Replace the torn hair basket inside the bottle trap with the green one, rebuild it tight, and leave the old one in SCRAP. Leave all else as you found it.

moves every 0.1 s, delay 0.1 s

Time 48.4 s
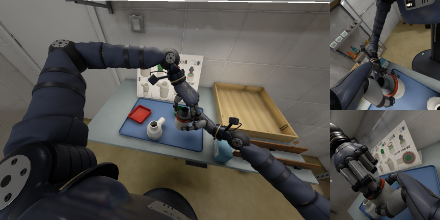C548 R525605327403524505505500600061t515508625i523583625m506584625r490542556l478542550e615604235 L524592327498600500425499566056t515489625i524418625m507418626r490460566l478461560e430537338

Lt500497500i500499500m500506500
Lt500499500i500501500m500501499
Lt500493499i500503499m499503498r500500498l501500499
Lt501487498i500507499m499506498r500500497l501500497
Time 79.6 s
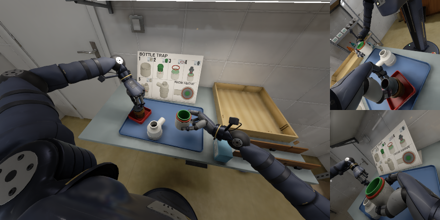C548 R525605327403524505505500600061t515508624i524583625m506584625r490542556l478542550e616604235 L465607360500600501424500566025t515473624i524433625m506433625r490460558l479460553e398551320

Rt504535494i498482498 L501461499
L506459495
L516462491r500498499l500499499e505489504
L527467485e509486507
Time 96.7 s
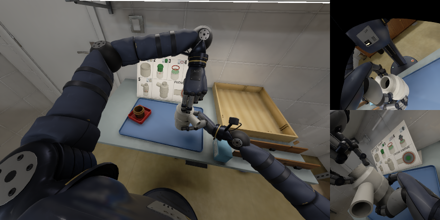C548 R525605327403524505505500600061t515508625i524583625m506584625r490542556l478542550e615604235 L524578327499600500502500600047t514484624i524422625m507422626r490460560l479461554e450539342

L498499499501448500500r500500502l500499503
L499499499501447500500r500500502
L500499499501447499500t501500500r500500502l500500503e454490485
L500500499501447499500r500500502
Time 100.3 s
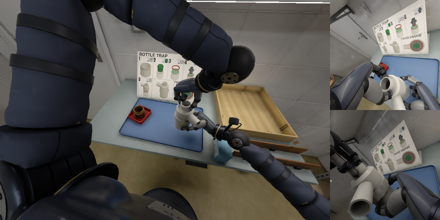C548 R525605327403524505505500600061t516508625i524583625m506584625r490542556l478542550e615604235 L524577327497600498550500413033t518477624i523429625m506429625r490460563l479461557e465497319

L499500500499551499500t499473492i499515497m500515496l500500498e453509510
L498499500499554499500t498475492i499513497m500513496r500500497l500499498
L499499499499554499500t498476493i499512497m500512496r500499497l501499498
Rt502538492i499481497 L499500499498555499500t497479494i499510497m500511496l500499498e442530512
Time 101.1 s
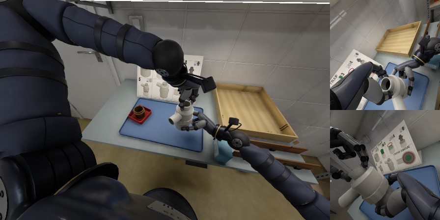C548 R525605327403524505505500600060t516508625i524583625m506584625r490542556l478542550e616604235 L524577327497600499418497443034t517478624i523429625m506429625r490459557l478459552e425518328

Rt501538493i498481498m499483497 L500500500498543499500t497481495m500510497r499498499l500500499
Rt501536493i498482498m499484497 L500499500498543499500t497479495i499510498m500511497
Rt501535494 L500500501498544500500
Ri499482498 L500500501498545500500
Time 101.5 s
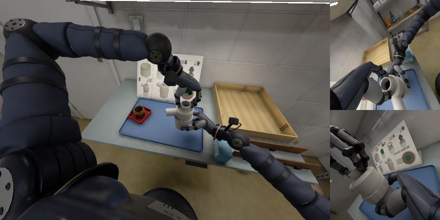C548 R525605327403524505505500600061t516508625i524584625m506584625r490542556l478542550e616604235 L524577327497600500400497503034t515478624i523430625m506429625r490457556l478458551e422528332

L500500500498549500500
L500500500498553500500
L500500500497555500500t498481495i499509498e541514517
L501500500497555500500
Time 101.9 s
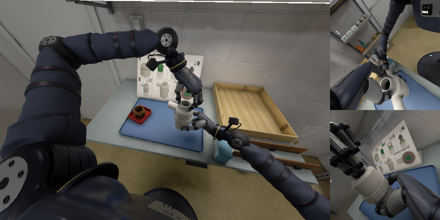C548 R525605327403524505505500600061t516508625i524584625m506584625r490542556l478542550e616604235 L524578327498600500427499569034t515478624i523429625m506429625r490457556l478458551e434537338

Rt501536493 L501499500498555500500e550504511
L501499500499555500500
L500499499499549501500
L500499499499540501500t497484496i500507498m500509497e537499501
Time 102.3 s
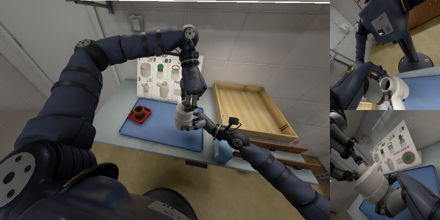C548 R525605327403524505505500600060t516508625i524584625m506584625r490542556l478542550e616604235 L524578328500600499497501600034t515478624i523429625m506429625r490457556l478458551e453539342

L500499500499527501500t499493499i500503500m500504499
L500499499500516501500t500501500i500499500m500499500
L500499499500508501500t501502500i500498500m500498500
Lt500503500i500497500m500497500
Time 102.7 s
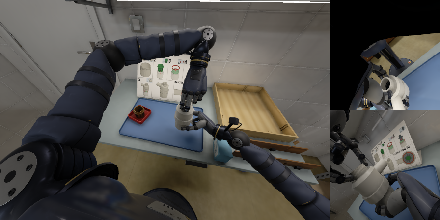C548 R525605327403524505505500600061t516508625i524584625m506584625r490542556l478542550e616604235 L524577327499600498532502595037t516479625i524428625m506427626r490457556l478458551e460539342

L500500500500498500500t500504500i500496500m500496500
L500500500500494500500t499504500i500495500m500496500r500501504l500501503
L499500500501481500500i500497500
L499500499501465501500m500499500r500502507l501502506e471499500
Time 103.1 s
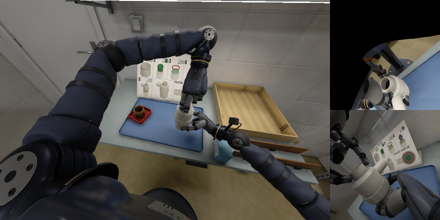C548 R525605327403524505505500600060t514508625i524584625m506584626r490542556l478542550e615604235 L524577328498600498526502596046t515483625i524423625m506423626r490458558l478459552e457539342

L499500499501454501500l501501503
L499499499501449500500r500500503e453494494
L499499499501447500500r500500502l500500502
L499499499501447500500r500500502
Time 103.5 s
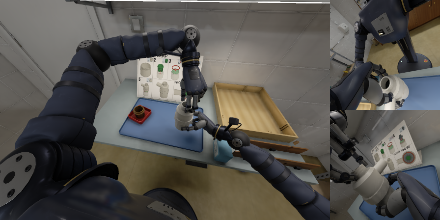C548 R525605327403524505505500600060t514508625i524584625m506584626r490542556l478542550e616604235 L524577327498600499460500592047t515484625i524423625m506422626r490459563l479460556e440537340

L500500499501447500500r500501503e457489485
L500500499501447500500t500499500l500500502
L500499499501449500500
L501499499501453500500l501500501e480475483
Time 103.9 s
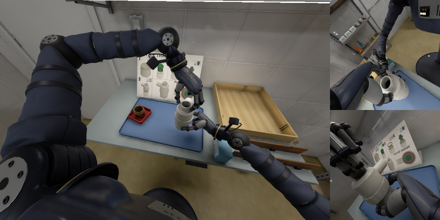C548 R525605327403524505505500600060t514508625i524584625m506584626r490542556l478542550e616604235 L524578327497600499408497538047t515484625i524423625m506422626r490460566l478461559e424532334

L501499499501456500500
L501499499501457500500e498469485
L501500499501457500500
L500500499501456501500
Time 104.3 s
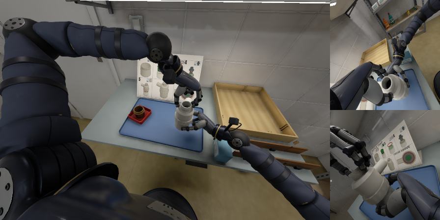C548 R525605327403524505505500600060t514508625i524584625m506584626r490542556l478542550e616604235 L524577327497600499403497475046t515484625i524423625m506422626r490460566l479461559e422519328

L501500499501456501500
L501499499501454501500e535465492
L501500500501450501500
Rt504536493i498481497m500483496 L501500500502447501500
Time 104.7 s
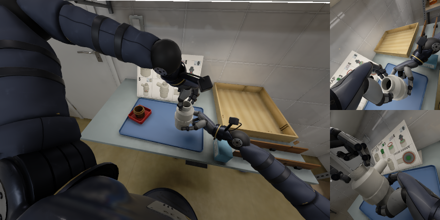C548 R525605327403524505505500600060t514508625i524584625m506584626r490542556l478542550e616604235 L524577327497600498439497421046t515484625i524423625m506422626r490460566l479461559e436505324

L501500500502446502500e559470486
L501499500501446502500
L501500499501446501500e555484486
L500500499501451501500
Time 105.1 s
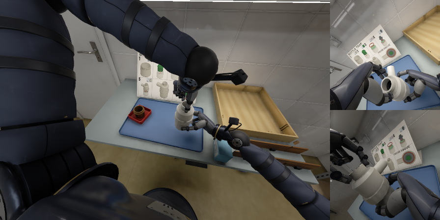C548 R525605327403524505505500600060t515508625i523583625m506584625r490542556l478542550e615604235 L524577327498600498513498401046t515484625i524423625m506422626r490460566l479461559e459495319

L500500499500459502500
L500500499500470501500
L500501500500483501500
L500500500500492501500
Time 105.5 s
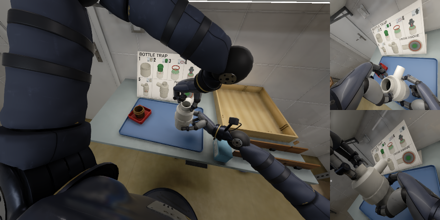C548 R525605327403524505505500600060t515508625i523583625m506584625r490542556l478542550e615604235 L524577327498600498562500421046t515484625i524423625m506422626r490460566l479461559e470495317

hold
hold
hold
L500501499t500495500i500505500m500506500
L500501498501501499500
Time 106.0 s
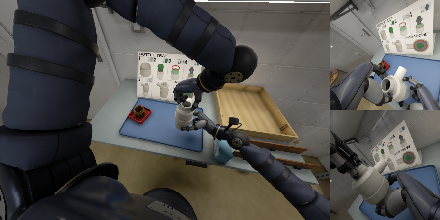C548 R525605327403524505505500600060t515508625i523583625m506584625r490542556l478542550e615604235 L524577327497600498565501424046t515483625i524423625m506422626r490460566l479461559e471495317

Lt500495500i500505500m500506500
Lt500495500i500505500m500505500
L500500499500502500500t500494499i499502500m500504499
L500500499500505500500t501480495i499508498m500510496r500500497l500500498e497497498
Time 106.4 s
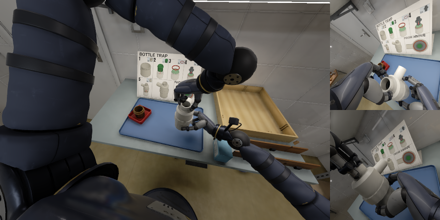C548 R525605327403524505505500600060t515508625i523583625m506584625r490542556l478542550e616604235 L525578327498600499564501423037t515480625i524428625m506428626r490460566l479461559e470495316

L499500499499514500500t503468490i498514497m500515494e490497499
L499500500499526500500t502471491l501500497
L499500500499540500500t500472491i499515496r500500497
L499500500499550499500t499474492i499514496m500514495l501499498e454507511
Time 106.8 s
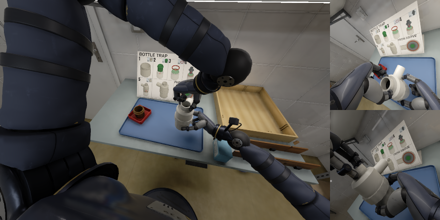C548 R525605327403524505505500600060t515508625i523583625m506584625r490542556l478542550e615604235 L524578327497600499540500409034t517477624i524428626m506429625r490460563l479461557e462495318

L499500500498555499500t498476493i499513497m500513496r500500497l500500498
L499499500499556500500t498478494i498511497m500512496r500500497l500500498e441522515
L499500500499556500500t498479495i499510498l500500498
L499500500498555499500t498481495m500511497r500499497l500499498e444534511
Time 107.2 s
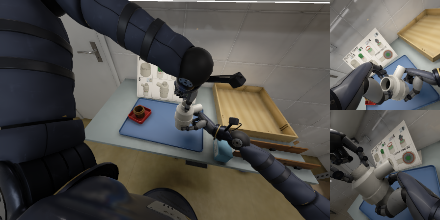C548 R525605327403524505505500600060t515508625i523583625m506584625r490542556l478542550e616604235 L524578327496600499463498407034t517478624i524429625m506429625r490460560l479460554e439504324

L499500500498551499500i499509498m500510497l500499498
L500500500499547499500t498482495r500499498l500499498
L500500500499545499500r500499498
L500500501498544499500l500499499
